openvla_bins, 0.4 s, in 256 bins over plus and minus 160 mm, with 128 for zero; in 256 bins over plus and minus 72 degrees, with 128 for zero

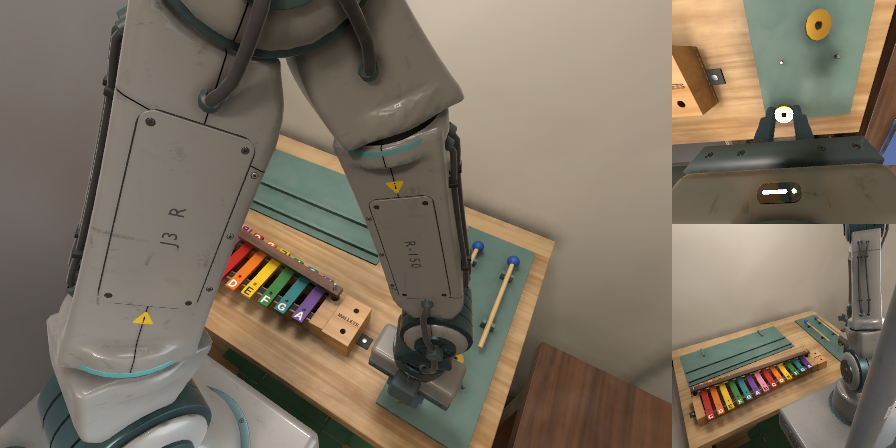R 101 247 561, -2 68 73, 84 40 -36, 24. Camera 1436, 1 -68 -73

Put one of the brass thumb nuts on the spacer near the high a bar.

113 74 105 128 128 128 44
